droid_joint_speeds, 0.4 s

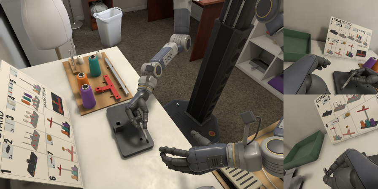R joints -51 28 33 67 12 -26 54, 595 152 100, 26 89 -37, 93 -33 -14, 0, tips 19 39 124, 16 56 125, 6 45 63, -10 43 56, -22 42 51. L joints 65 65 -80 58 126 -62 -14, 572 297 171, -8 -82 -57, -99 11 0, 96, tips 15 12 123, 21 -106 124, 4 -106 125, -13 -107 122, -28 -104 102. Torso joints 608. Base. Camera 843 443 663, -44 -53 -72, -79 61 3

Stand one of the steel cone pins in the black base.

[0.00, 0.01, 0.00, 0.01, -0.01, -0.01, 0.01, 1.00, -0.002, -0.020, 0.010, -0.005, 0.019, 0.010, 0.000, 0.000, 0.000, 0.000, 0.000, 0.000, 0.000, 0.000, 0.000, 0.00, 0.00, 0.00, 0.00, 0.00, 0.00, 0.00, 0.00, 0.000, 0.000, 0.000, 0.000, 0.000, 0.000, 0.000, 0.000, 0.000, 0.000, 0.000, 0.000, 0.000, 0.000, 0.000, 0.000, 0.000, 0.000, 0.000]
